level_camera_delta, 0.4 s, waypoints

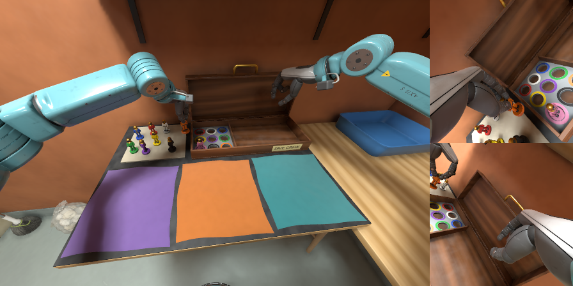R 218 226 470, -16 95 25, -52 -30 80, 11, tips 15 28 124, 16 65 125, 7 44 74. L -114 291 447, 1 100 9, -12 9 -99, 6, tips 16 -36 124, 21 -55 125, 4 -59 125. Base. Head -3 43. Camera 425, 0 68 73, 100 0 0

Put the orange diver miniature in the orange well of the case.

R500500500500500500501t500500500i500500500m500500499 L561499489500500500494t500495499i500502499m501504499 B500500500 E500499
